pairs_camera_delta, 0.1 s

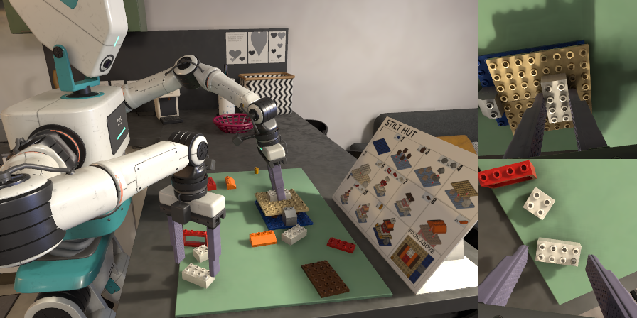R -90 220 699, 2 93 37, 87 16 -46, 80. L 119 101 978, 22 89 40, -20 -36 91, 30. Base. Camera 1415, -2 -93 -37

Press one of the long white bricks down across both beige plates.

R: position x=+2 y=+1 z=+0 rotation rx=+0.0 ry=-0.1 rz=+0.2 | L: position x=+1 y=+2 z=+0 rotation rx=-0.1 ry=-0.1 rz=-0.2 grip=-30 | base forward=+0 left=+0 turn_left=+0.0
